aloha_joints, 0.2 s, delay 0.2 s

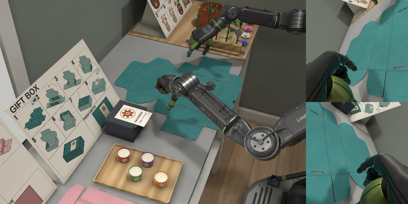R joints 44 33 -39 80 65 -54 -36, 612 -176 76, 26 4 -96, 57 80 19, 49, tips 15 3 124, 15 90 125, 6 44 75, -10 40 66, -21 39 60. L joints 44 32 -38 80 64 -53 -35, 615 163 81, 28 -6 -96, -57 79 -21, 49, tips 15 -3 124, 15 -90 125, 6 -43 75, -10 -40 66, -22 -39 60. Torso joints 456. Base. Camera 254 1139 948, 30 -70 -65, -92 -40 1
[0.760, 0.562, -0.666, 1.398, 1.123, -0.923, -0.617, 0.51, 0.015, -0.003, 0.124, 0.015, -0.090, 0.125, 0.006, -0.043, 0.075, -0.010, -0.040, 0.066, -0.022, -0.039, 0.060, 0.765, 0.582, -0.672, 1.388, 1.142, -0.944, -0.633, 0.51, 0.015, 0.003, 0.124, 0.015, 0.090, 0.125, 0.006, 0.044, 0.075, -0.010, 0.040, 0.066, -0.021, 0.039, 0.060, 0.456, 0.000, 0.000, 0.000]

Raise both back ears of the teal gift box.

[0.806, 0.496, -0.681, 1.226, 1.169, -0.905, -0.749, 0.41, 0.016, -0.009, 0.116, 0.015, -0.082, 0.114, 0.006, -0.043, 0.074, -0.010, -0.040, 0.067, -0.022, -0.040, 0.060, 0.821, 0.515, -0.680, 1.194, 1.216, -0.940, -0.796, 0.40, 0.016, 0.009, 0.116, 0.015, 0.081, 0.112, 0.006, 0.044, 0.074, -0.010, 0.040, 0.066, -0.021, 0.039, 0.061, 0.456, 0.000, 0.000, 0.000]
